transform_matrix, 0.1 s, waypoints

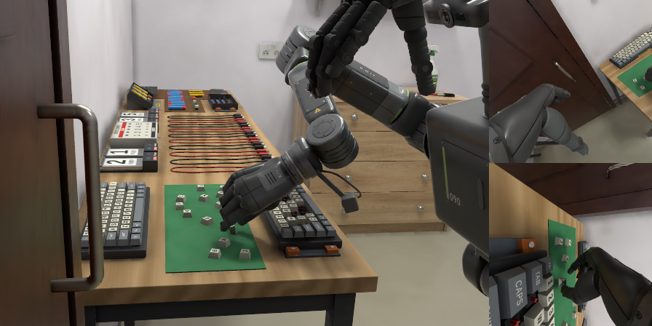R 546 -29 26, 37 -54 -75, 82 57 0, 15, tips 15 26 125, 15 67 126, 6 43 74, -10 41 65, -21 39 59. L 462 300 319, 0 0 -100, -100 0 0, 96, tips 15 12 123, 21 -106 124, 4 -106 125, -13 -107 122, -28 -104 102. Base. Camera 678 793 387, -17 -94 -29, -99 16 4
right matrix: -0.427 0.823 0.374 0.546 0.621 0.568 -0.540 -0.029 -0.657 0.002 -0.754 0.026; gripper: 0.015; thumb: 0.015 0.026 0.125; index: 0.015 0.067 0.126; middle: 0.006 0.043 0.074; ring: -0.010 0.041 0.065; little: -0.021 0.039 0.059
left matrix: 0.000 -1.000 -0.003 0.462 -1.000 0.000 -0.001 0.300 0.001 0.003 -1.000 0.319; gripper: 0.096; thumb: 0.015 0.012 0.123; index: 0.021 -0.106 0.124; middle: 0.004 -0.106 0.125; ring: -0.013 -0.107 0.122; little: -0.028 -0.104 0.102
base: 0.000 0.000 0.000

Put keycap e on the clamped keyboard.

right matrix: -0.468 0.823 0.323 0.547 0.675 0.568 -0.470 -0.031 -0.570 -0.002 -0.821 0.036; gripper: 0.014; thumb: 0.015 0.025 0.125; ring: -0.010 0.040 0.065; little: -0.021 0.038 0.059
left matrix: 0.000 -1.000 -0.002 0.462 -1.000 0.000 0.000 0.299 0.000 0.002 -1.000 0.320
